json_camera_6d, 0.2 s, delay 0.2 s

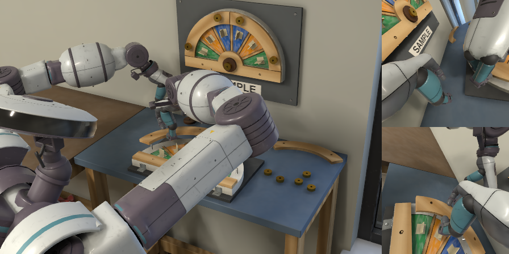R -80 25 1717, 4 86 50, -38 -45 81, 20, tips 24 30 133, 25 86 135, 9 55 79. L -60 -55 1835, 6 87 49, -100 6 2, 29, tips 21 -24 153, 22 -91 154, 9 -55 92. Camera 1755, -5 -88 -48
{"right": {"position": [-0.080, 0.025, 1.717], "rotation": [-0.923, 0.227, -0.311, -0.383, -0.450, 0.807], "gripper": 0.020, "thumb": [0.024, 0.030, 0.133], "index": [0.025, 0.086, 0.135], "middle": [0.009, 0.055, 0.079]}, "left": {"position": [-0.060, -0.055, 1.835], "rotation": [0.014, 0.486, -0.874, -0.998, 0.063, 0.019], "gripper": 0.029, "thumb": [0.021, -0.024, 0.153], "index": [0.022, -0.091, 0.154], "middle": [0.009, -0.055, 0.092]}}

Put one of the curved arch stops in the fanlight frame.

{"right": {"position": [-0.085, 0.036, 1.724], "rotation": [-0.917, 0.227, -0.328, -0.397, -0.448, 0.801], "gripper": 0.005, "thumb": [0.025, 0.038, 0.130], "index": [0.026, 0.076, 0.131], "middle": [0.009, 0.055, 0.079]}, "left": {"position": [-0.060, -0.054, 1.835], "rotation": [0.014, 0.486, -0.874, -0.998, 0.063, 0.019], "gripper": 0.029, "thumb": [0.021, -0.024, 0.153], "index": [0.022, -0.091, 0.154], "middle": [0.009, -0.055, 0.093]}}
